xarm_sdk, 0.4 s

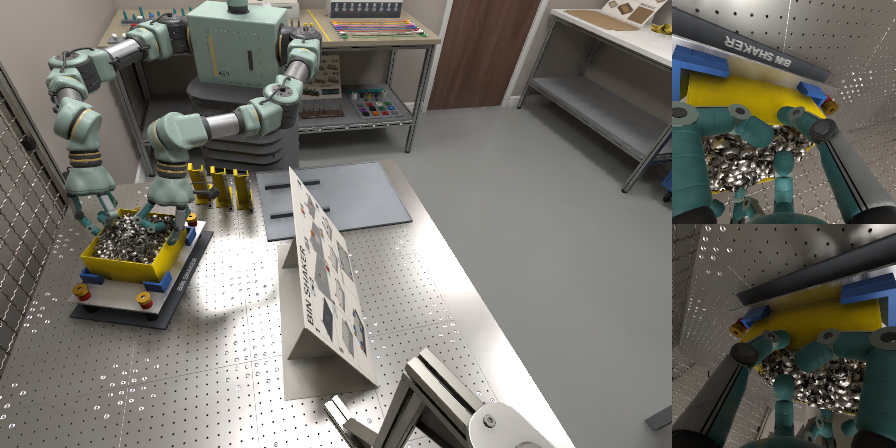R 729 -146 131, 43 9 -90, -54 82 -17, 10, tips 0 -1 148, 17 10 108, -16 10 108. L 727 22 131, 43 -6 -90, 51 84 19, 10, tips 0 1 147, 17 -9 108, -16 -10 108. Base. Camera 1279 431 767, -72 -4 -69, -12 99 6
right.set_servo_cartesian([728.9, -146.0, 131.3, -169.3, 23.8, -142.4])
right.set_gripper_position(61)
right.move_thumb(0.0, -1.5, 147.6)
right.move_index(16.5, 9.7, 108.3)
right.move_middle(-16.1, 9.6, 108.2)
left.set_servo_cartesian([727.4, 21.9, 130.6, 168.2, 22.8, 144.1])
left.set_gripper_position(61)
left.move_thumb(0.0, 0.9, 147.3)
left.move_index(16.9, -9.1, 108.3)
left.move_middle(-16.5, -9.8, 108.1)
base.move(0.0, 0.0, 0.0)

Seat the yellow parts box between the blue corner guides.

right.set_servo_cartesian([725.2, -129.7, 130.5, -170.3, 24.2, -141.5])
right.set_gripper_position(149)
right.move_thumb(0.0, 23.5, 129.6)
right.move_index(16.3, 9.9, 108.5)
right.move_middle(-16.0, 9.7, 108.1)
left.set_servo_cartesian([723.3, 5.2, 132.4, 169.2, 23.3, 143.1])
left.set_gripper_position(156)
left.move_thumb(0.0, -24.6, 128.3)
left.move_index(17.0, -9.3, 108.3)
left.move_middle(-16.6, -9.9, 108.1)
base.move(0.1, -0.1, 0.0)
